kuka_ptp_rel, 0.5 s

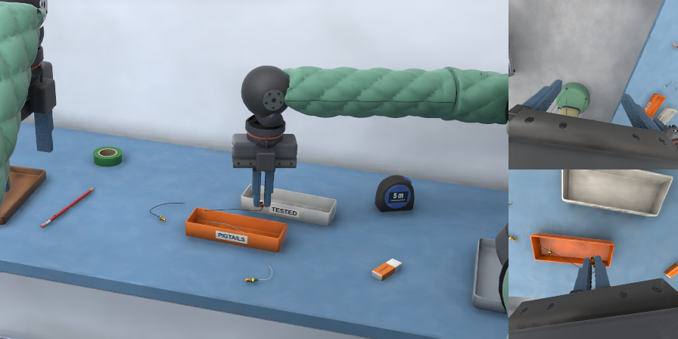R joints 119 94 -114 122 91 -94 101, 539 -582 85, -1 0 -100, -95 -30 0, 8. L joints 94 7 -65 82 90 -116 76, 767 -153 325, 0 0 -100, 0 -100 0, 110. Torso joints 544. Camera 263 739 819, 19 -87 -45, -97 -24 4

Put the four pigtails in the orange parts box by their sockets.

R: PTP_REL {A1 0.55, A2 1.32, A3 -6.58, A4 0.98, A5 -3.82, A6 4.71, A7 -0.02}
R: GRIP(5.2)
L: PTP_REL {A1 0.06, A2 -0.02, A3 0.03, A4 -0.10, A5 0.03, A6 -0.04, A7 -0.06}
SET_torso({t1 -1.1})
